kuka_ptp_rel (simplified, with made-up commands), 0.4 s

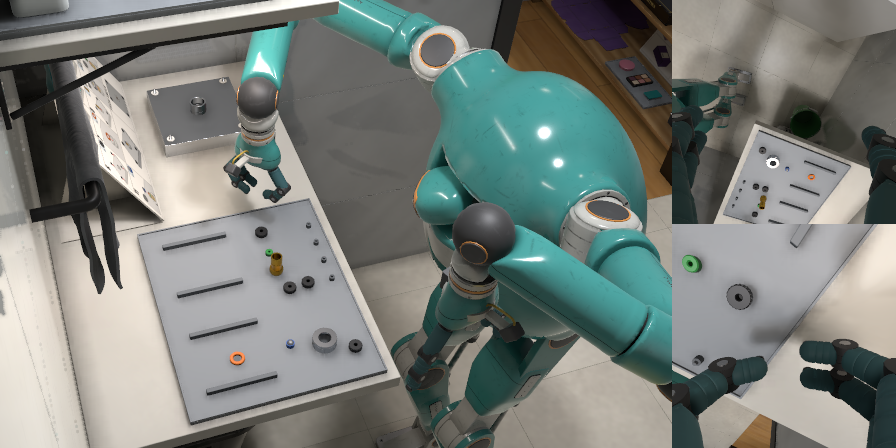R joints 71 83 -60 125 -90 84 -64, 378 -284 60, 0 -1 -100, 54 -84 0, 23, tips 0 -21 130, 12 19 131, -12 19 131. L joints 112 96 -64 115 -58 110 66, 339 320 319, -1 0 -100, 96 26 -1, 126, tips 0 75 145, 12 -74 147, -12 -74 147. Torso joints 467. Base. Camera 849 885 1350, -33 -59 -74, -90 42 6

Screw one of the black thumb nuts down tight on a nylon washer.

R: PTP_REL {A1 1.55, A2 -10.65, A3 -2.24, A4 -2.73, A5 -4.75, A6 2.04, A7 6.89}
R: GRIP(23.4)
L: PTP_REL {A1 0.03, A2 -0.02, A3 0.01, A4 0.08, A5 0.04, A6 0.00, A7 0.10}
